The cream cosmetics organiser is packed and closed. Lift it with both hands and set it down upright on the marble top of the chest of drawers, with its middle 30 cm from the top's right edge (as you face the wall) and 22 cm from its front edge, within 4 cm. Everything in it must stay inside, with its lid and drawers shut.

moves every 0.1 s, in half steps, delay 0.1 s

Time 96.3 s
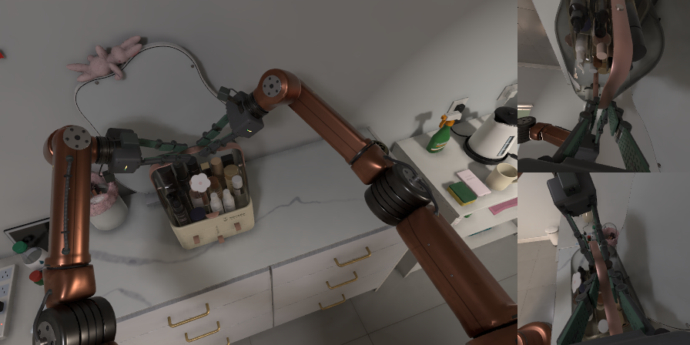C551 R455652397425566496475478594022e565637342 L439652392572555542464478591022e413644281

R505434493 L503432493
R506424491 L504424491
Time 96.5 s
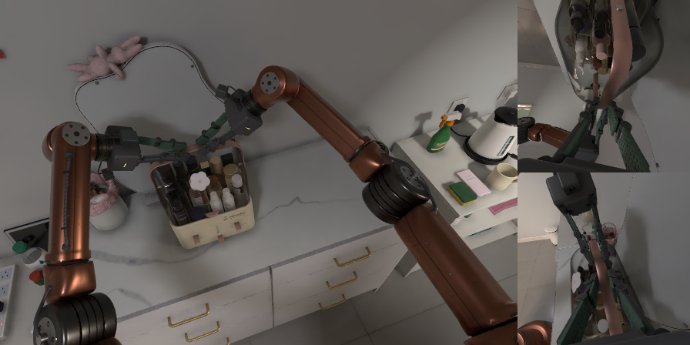C551 R455649398425566496475477594022e564634342 L439649392572555542464478591022e414642281

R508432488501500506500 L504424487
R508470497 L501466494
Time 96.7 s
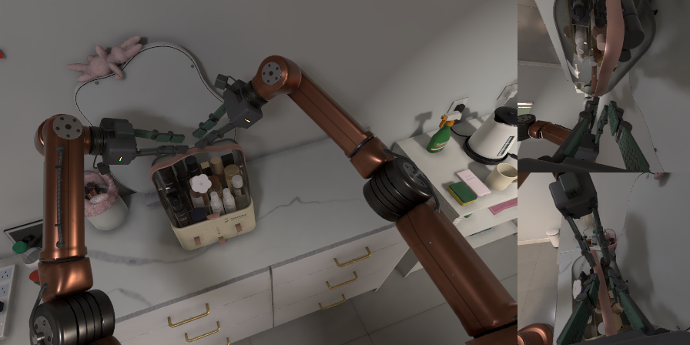C551 R455642396423564496476476594022e564632342 L439642391572554543464476590023e414640282

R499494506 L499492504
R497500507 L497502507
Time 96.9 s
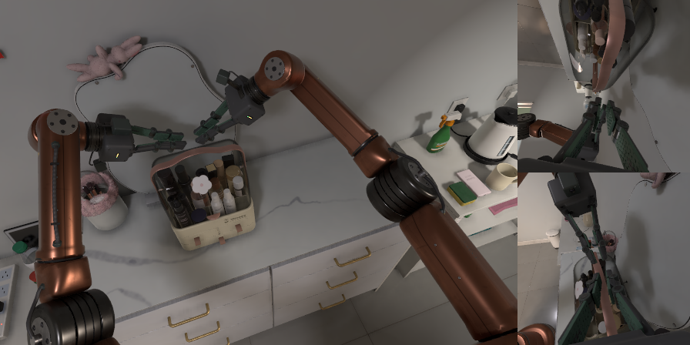C551 R456640396423564497476476594005e563630341 L439640391572554543464476590005e415637282

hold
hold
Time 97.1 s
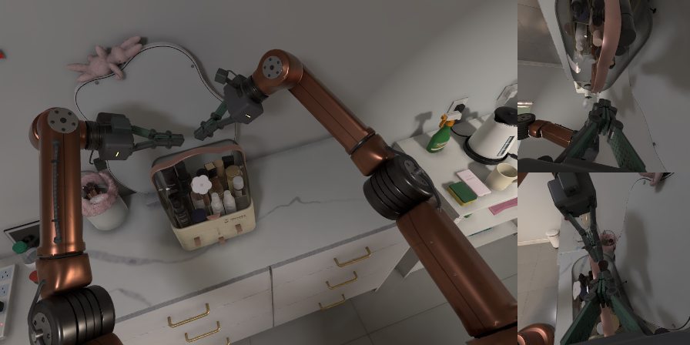C551 R455640397424564496476477594000e563630341 L439640391572554543464477590000e415637283

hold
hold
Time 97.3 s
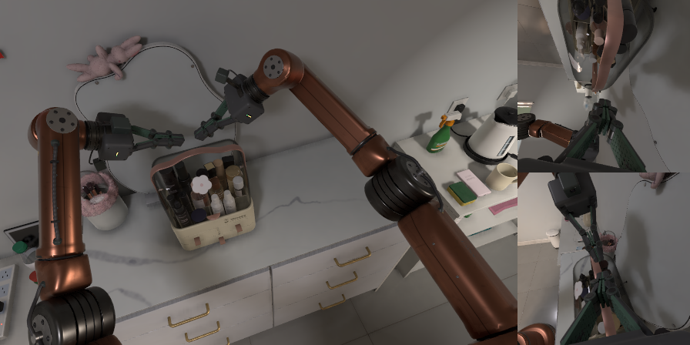C551 R456639396424564497476476594000e563629341 L439640391572554543464476590000e415637283

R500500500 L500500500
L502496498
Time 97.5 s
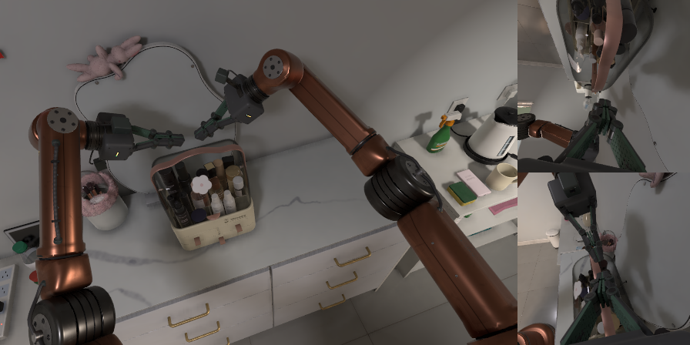C551 R455640397424564497476477594000e563630341 L439640391572554543464477590000e415637283

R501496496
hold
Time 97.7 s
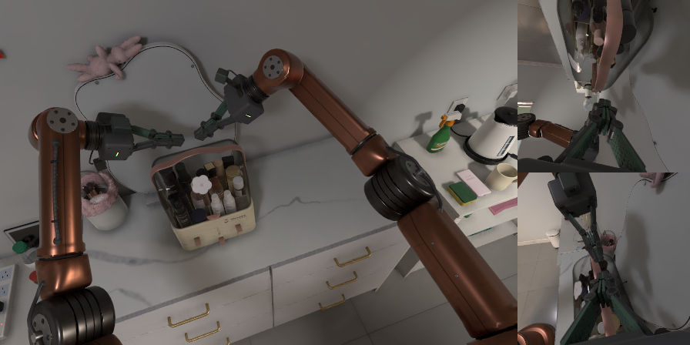C551 R456639396424564497476476594000e563630341 L439640391572554543464477590000e415637282

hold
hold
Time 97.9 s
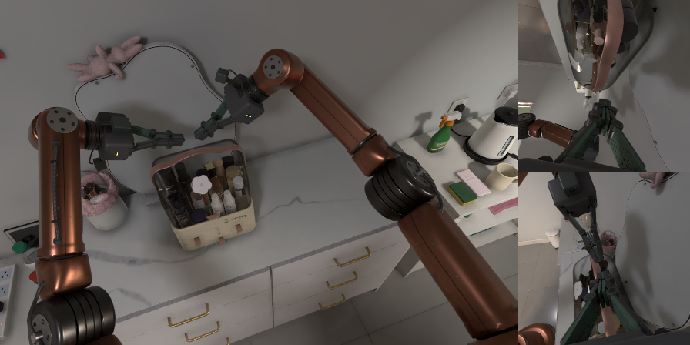C551 R456639396424564497476476594000e563629341 L439640391572554543464477590000e415637282

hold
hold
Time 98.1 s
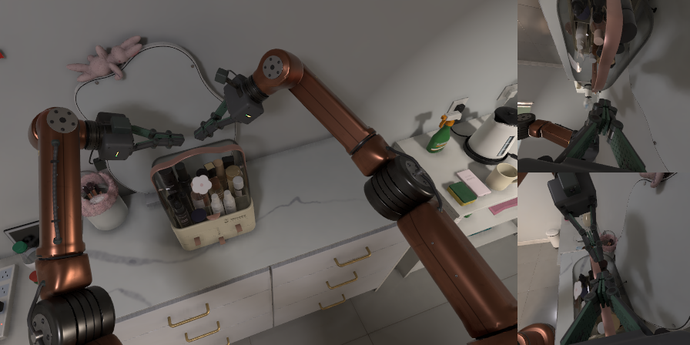C551 R455639396424564497476476594000e563629341 L439640391572554543464477590000e415637283

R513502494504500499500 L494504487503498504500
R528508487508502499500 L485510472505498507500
